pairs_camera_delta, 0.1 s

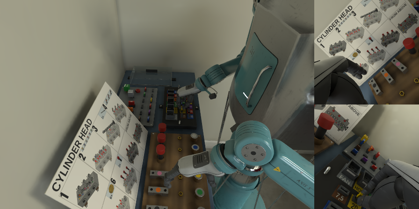R 121 12 931, -9 75 65, -98 -19 8, 0, tips 15 40 124, 16 55 125, 6 45 62. L 92 212 525, 3 77 64, 100 3 -8, 96, tips 15 12 123, 21 -106 124, 4 -106 125. Base. Camera 647, 0 -77 -64

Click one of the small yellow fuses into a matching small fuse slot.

R: position x=+1 y=+4 z=+3 rotation rx=+0.1 ry=+0.1 rz=-0.1 thumb thumb_x=+5 thumb_y=+35 thumb_z=-19 index index_x=+7 index_y=-33 index_z=-19 middle middle_x=+0 middle_y=+0 middle_z=+1 | L: position x=+0 y=+0 z=+0 | base forward=+0 left=+0 turn_left=+0.0
